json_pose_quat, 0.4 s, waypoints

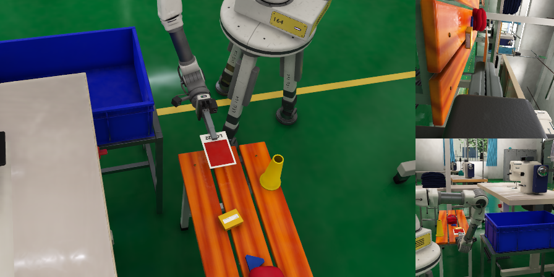R 512 68 508, 71 70 0, 0 0 100, 0. Camera 1301 380 1667, -54 -23 -81, -49 87 8
{"arm": {"position": [0.512, 0.068, 0.508], "rotation": [0.274, 0.273, 0.653, 0.651], "gripper": 0.000}}

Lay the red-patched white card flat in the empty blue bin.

{"arm": {"position": [0.525, 0.017, 0.636], "rotation": [0.299, 0.479, 0.616, 0.549]}}
